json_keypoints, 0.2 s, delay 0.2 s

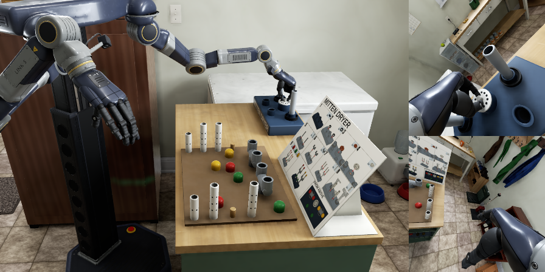R 464 -361 371, 0 0 -100, 100 0 0, 96, tips 15 -12 123, 21 106 124, 4 106 125, -13 107 122, -28 104 102. L 530 646 103, -2 7 -100, -90 -44 -1, 1, tips 15 -35 123, 16 -58 125, 7 -45 63, -10 -43 56, -22 -42 51. Base. Camera 1015 -884 756, -45 75 -48, 86 52 1
{"right": {"points": [463.9, -360.9, 490.7, 405.7, -361.0, 370.8, 521.7, -360.9, 370.6], "thumb": [15.0, -12.0, 123.1], "index": [21.1, 105.7, 124.2], "middle": [4.0, 106.3, 125.3], "ring": [-12.5, 106.7, 121.6], "little": [-28.1, 104.4, 102.2]}, "left": {"points": [533.4, 636.9, 223.1, 520.8, 640.9, 103.3, 540.1, 650.3, 103.5], "thumb": [15.2, -35.3, 123.5], "index": [15.8, -58.2, 125.1], "middle": [6.6, -45.3, 62.5], "ring": [-10.1, -42.7, 55.7], "little": [-21.8, -41.6, 51.2]}, "base": [0.0, 0.0, 0.000]}

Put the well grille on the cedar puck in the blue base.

{"right": {"points": [464.4, -361.1, 490.6, 406.1, -360.9, 370.7, 522.1, -360.9, 370.4]}, "left": {"points": [527.3, 648.0, 220.6, 520.5, 643.3, 100.5, 538.4, 652.1, 100.8], "thumb": [17.9, -49.9, 118.5], "index": [17.9, -43.7, 119.8], "middle": [6.5, -45.3, 62.4], "ring": [-10.5, -42.2, 56.1], "little": [-21.1, -40.7, 52.1]}}
